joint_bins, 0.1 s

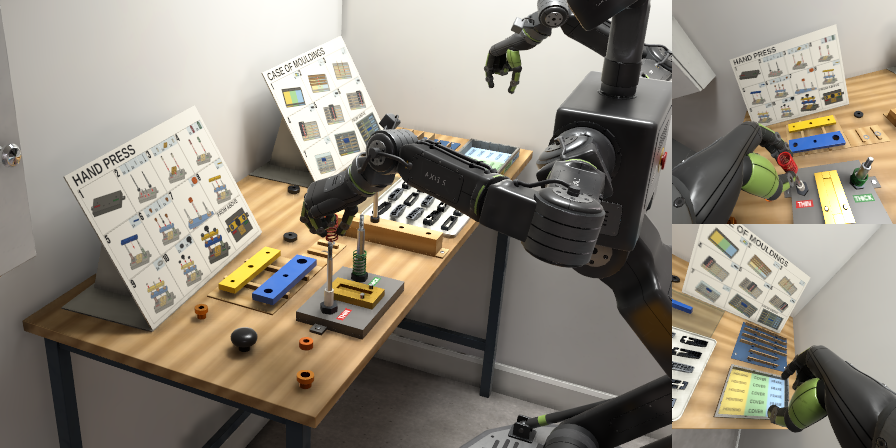R joints 117 98 -84 129 79 -93 48, 342 -419 232, 0 1 -100, 94 -34 0, 27, tips 15 18 125, 15 75 126, 7 44 74, -10 40 66, -21 39 60. L joints 59 104 -51 124 90 -53 48, 393 388 184, 9 -33 -94, -96 -27 0, 15, tips 15 -33 124, 24 -63 126, 7 -61 125, -10 -43 56, -22 -42 51. Torso joints 340. Base. Camera -184 1580 828, 39 -81 -43, -90 -44 2

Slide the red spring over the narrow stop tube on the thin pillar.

128 128 128 128 128 128 128 72 128 128 128 128 128 128 128 128 128 128 128 128 128 128 128 128 128 128 129 125 128 129 1 128 128 128 128 128 128 128 128 128 128 128 128 128 128 128 128 128 128 128
